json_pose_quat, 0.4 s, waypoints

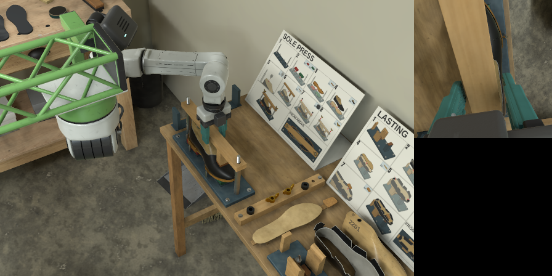R 727 96 147, 0 0 -100, -100 0 0, 50. Base. Camera 112 -933 1302, 36 62 -70, 87 -50 0
{"arm": {"position": [0.727, 0.096, 0.147], "rotation": [0.001, -0.708, 0.706, -0.001], "gripper": 0.050}, "base": [0.000, 0.000, 0.000]}

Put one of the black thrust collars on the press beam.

{"arm": {"position": [0.726, 0.080, 0.236], "rotation": [0.001, -0.796, 0.606, 0.002], "gripper": 0.040}}
